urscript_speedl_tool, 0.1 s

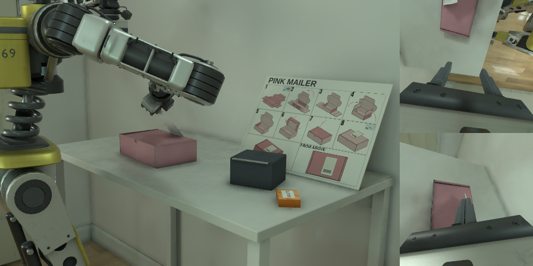R -136 209 1444, -17 52 83, 65 -57 49, 0. L -298 46 1549, 0 100 0, -79 0 -62, 66. Base. Camera 1172, 0 19 98, 100 0 0

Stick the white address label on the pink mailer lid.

speedl(in_tool([-0.020, -0.097, 0.015, 0.00, 0.00, 0.00]), a=5) # right
rq_move(255) # right
speedl(in_tool([0.000, 0.000, 0.000, 0.00, 0.00, 0.00]), a=5) # left
rq_move(101) # left
set_base([0.000, 0.000, 0.00])
